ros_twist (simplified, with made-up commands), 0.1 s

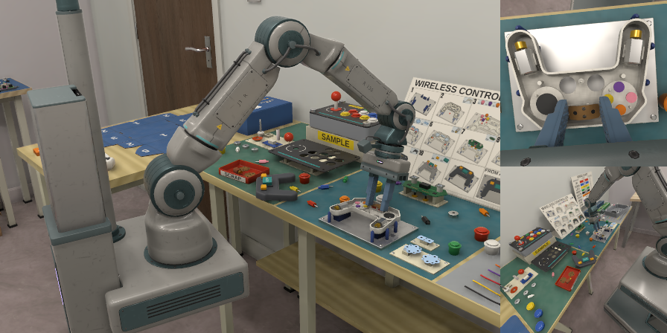R 549 -73 49, -26 -6 -96, -23 97 0, 36. Base. Camera -228 -1049 649, 38 85 -37, 90 -43 -5

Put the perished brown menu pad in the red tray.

twist: {linear: {x: 0.003, y: 0.002, z: -0.003}, angular: {x: 0.00, y: 0.00, z: 0.00}}
gripper: {position: 0.026}
cmd_vel: {linear: {x: 0.000, y: 0.000}, angular: {z: 0.00}}
